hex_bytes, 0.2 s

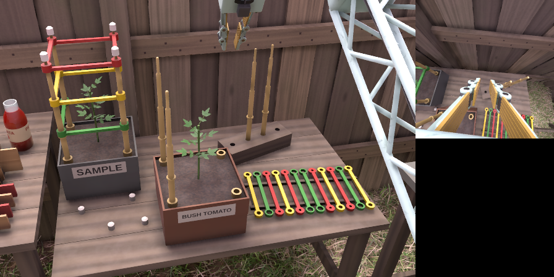R 80 524 1260, -8 89 45, 99 1 16, 30. Base. Camera 1000, 1 58 81, 100 -1 0

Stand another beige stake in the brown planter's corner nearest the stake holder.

8D9A4B8217D27E084AD4D800800800
